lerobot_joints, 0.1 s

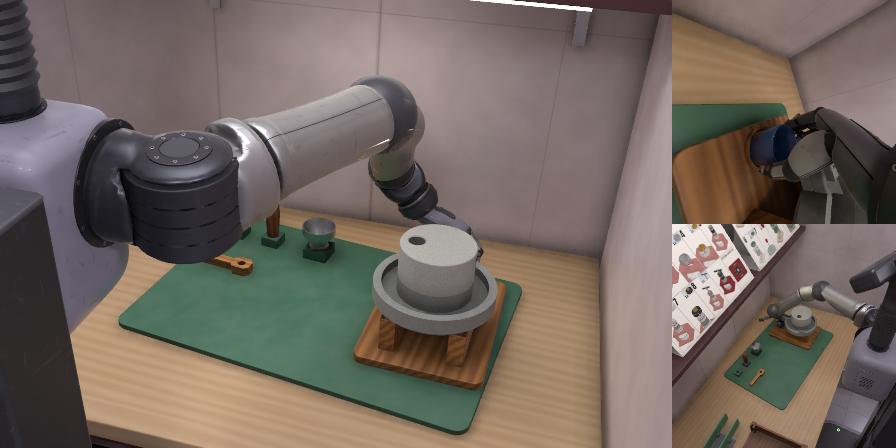R joints 94 28 33 58 85 62 -77, 572 -352 56, -18 -9 -98, 38 -92 1, 51, tips 12 11 105, 17 75 107, 3 73 106, -10 71 102. Torso joints 844. Base. Camera -488 -460 764, 82 23 -52, 28 -96 2
{"j1.pos": 94.0, "j2.pos": 28.3, "j3.pos": 32.9, "j4.pos": 58.1, "j5.pos": 84.6, "j6.pos": 61.5, "j7.pos": -76.8, "grip.pos": 63, "thumb_x.pos": 12.2, "thumb_y.pos": 10.7, "thumb_z.pos": 104.6, "index_x.pos": 17.1, "index_y.pos": 75.4, "index_z.pos": 107.0, "middle_x.pos": 3.1, "middle_y.pos": 73.2, "middle_z.pos": 105.6, "ring_x.pos": -10.0, "ring_y.pos": 71.1, "ring_z.pos": 102.3, "t1.pos": 844.5, "forward.pos": 0.0, "left.pos": 0.0, "turn_left.pos": 0.0}

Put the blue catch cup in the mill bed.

{"j1.pos": 94.0, "j2.pos": 28.2, "j3.pos": 32.8, "j4.pos": 58.1, "j5.pos": 84.6, "j6.pos": 61.5, "j7.pos": -76.7, "grip.pos": 69, "thumb_x.pos": 12.2, "thumb_y.pos": 7.7, "thumb_z.pos": 104.6, "index_x.pos": 17.1, "index_y.pos": 78.4, "index_z.pos": 107.0, "middle_x.pos": 3.1, "middle_y.pos": 76.2, "middle_z.pos": 105.6, "ring_x.pos": -10.0, "ring_y.pos": 75.1, "ring_z.pos": 102.3, "t1.pos": 844.4, "forward.pos": -0.1, "left.pos": 0.0, "turn_left.pos": 0.0}
